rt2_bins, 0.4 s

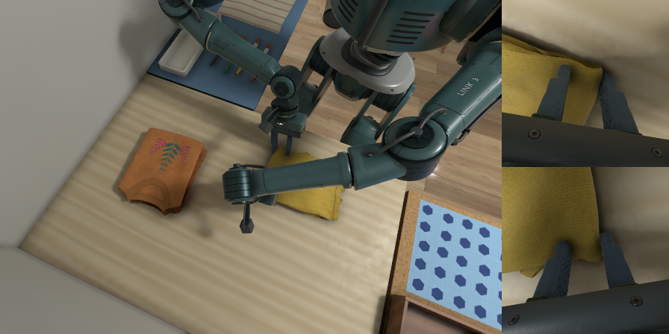R 338 -39 22, 26 26 -93, 26 -95 -19, 31. L 474 -2 22, -36 9 -93, 27 -94 -20, 31. Base. Camera 659 84 684, -31 -22 -93, -61 79 1

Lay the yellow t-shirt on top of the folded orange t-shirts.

0 127 130 129 128 128 128 196 127 130 129 128 128 128 196 128 128 128
